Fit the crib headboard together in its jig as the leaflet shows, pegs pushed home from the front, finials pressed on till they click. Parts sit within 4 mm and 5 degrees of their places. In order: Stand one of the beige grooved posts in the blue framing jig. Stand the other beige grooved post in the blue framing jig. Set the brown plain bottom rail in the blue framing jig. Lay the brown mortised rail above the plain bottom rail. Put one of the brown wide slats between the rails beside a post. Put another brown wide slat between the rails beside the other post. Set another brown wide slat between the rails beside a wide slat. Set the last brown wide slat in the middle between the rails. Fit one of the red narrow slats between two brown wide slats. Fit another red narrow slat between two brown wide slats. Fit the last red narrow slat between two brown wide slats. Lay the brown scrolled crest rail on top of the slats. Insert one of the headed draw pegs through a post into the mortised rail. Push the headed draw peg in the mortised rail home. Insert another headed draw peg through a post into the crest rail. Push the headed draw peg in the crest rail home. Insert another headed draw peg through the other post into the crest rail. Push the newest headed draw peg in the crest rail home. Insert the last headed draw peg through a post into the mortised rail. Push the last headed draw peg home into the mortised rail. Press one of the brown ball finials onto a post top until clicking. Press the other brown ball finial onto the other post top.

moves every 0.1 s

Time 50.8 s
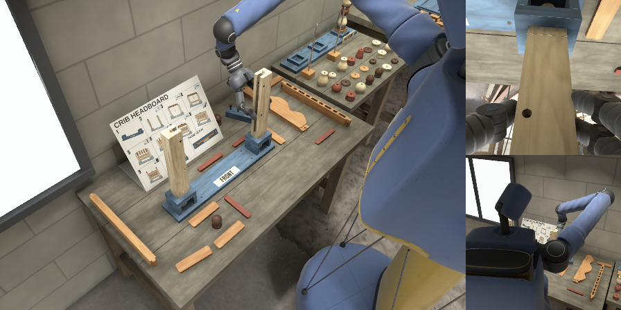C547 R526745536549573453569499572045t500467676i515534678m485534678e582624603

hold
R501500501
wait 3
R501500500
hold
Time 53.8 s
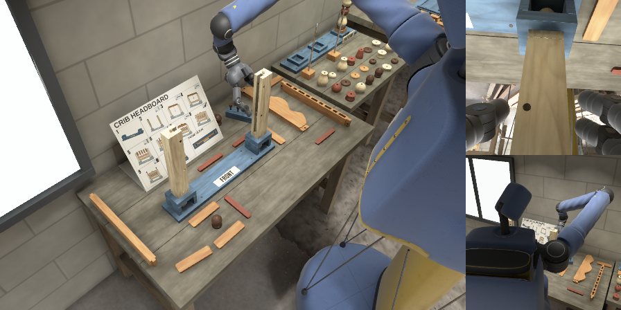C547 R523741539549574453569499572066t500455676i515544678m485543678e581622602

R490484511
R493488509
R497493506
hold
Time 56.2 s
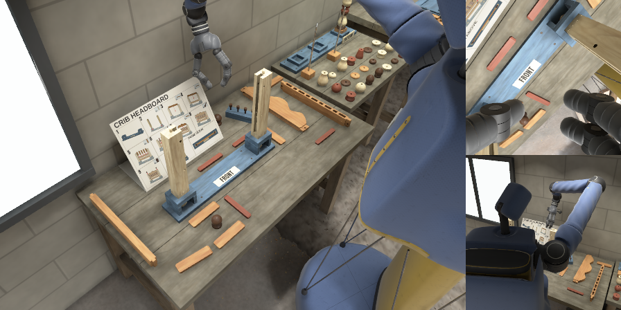C547 R484711536527588461593466487037t500470677i515529678m485529678e573606589

R466475494514524495500e469477458
R466475494514525495500e466479455
R466475494514524495500e465478449
R467476495514524495500e463477442
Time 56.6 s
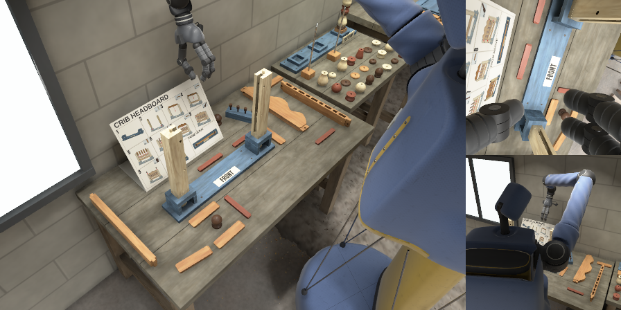C547 R470702533522593470581465453038t500469677i515529678m485529678e565597575

R469477495513523495500e463478437
R472479496512520496500e464484437
R479484497509515497500e468488443
R486489498506511498500e475491452
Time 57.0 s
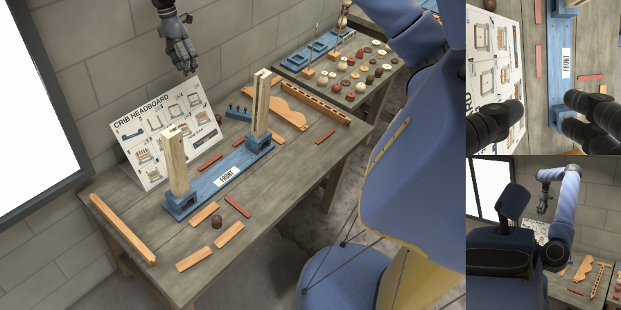C547 R457692531521596480560471426038t500469677i515529678m485529678e556588556

R494495500504506499500
hold
hold
hold
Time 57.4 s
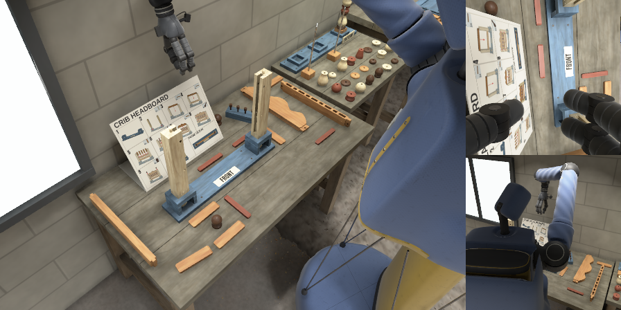C547 R456692531521596482557473423038t500469677i515529678m485529678e554586551

hold
B499502500
B498509500
B495518500
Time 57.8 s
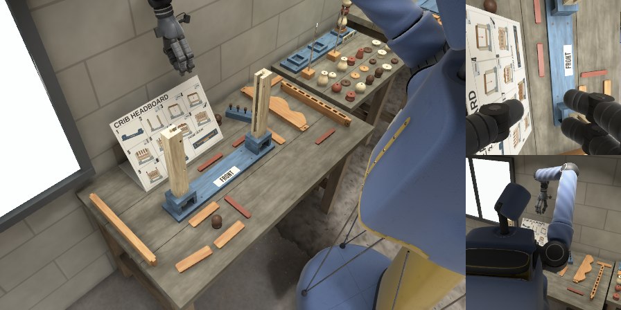C547 R455692529521596481558472423038t500469677i515529678m485529678e554586549

B492528499
B489537499
B487547500
B485554500
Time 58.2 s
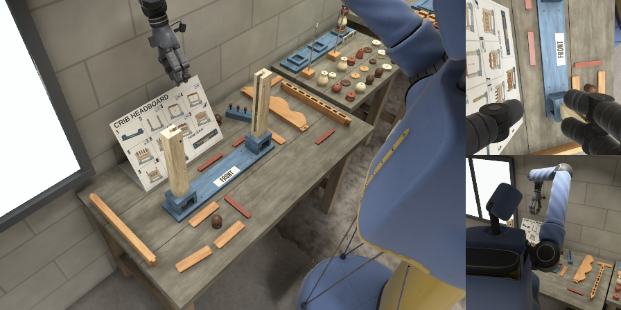C547 R453692513521596481558472423038t500469677i515529678m485529678e554585534

B484561500
R504499496500500500500 B483566500
R503502501 B481569500
B480569500
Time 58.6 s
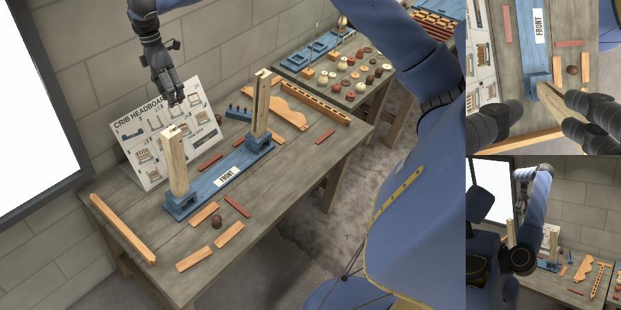C547 R451690487520596482558473423038t500469677i515529678m485529678e549584507

B480568500
B482566500
B482564500
B483558501
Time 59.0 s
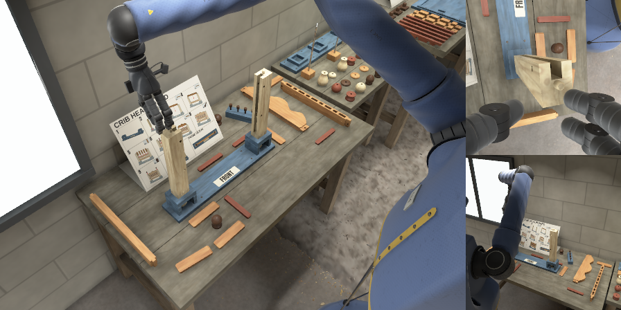C547 R445693456521596481557472423038t500469677i515529678m485529678e542587476

B485552501
B487545500
B490537500
B492527500
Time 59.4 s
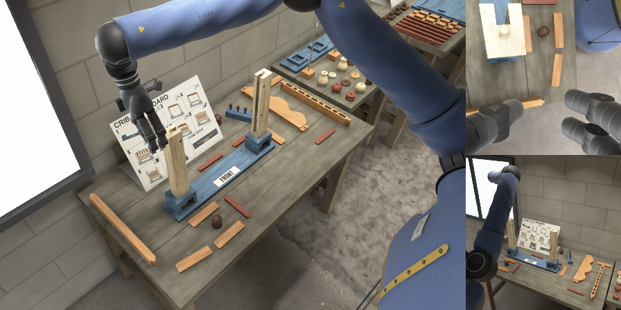C547 R443692438521596481558473423038t500469677i515529678m485529678e540587456

B495517500
B498508500
hold
hold
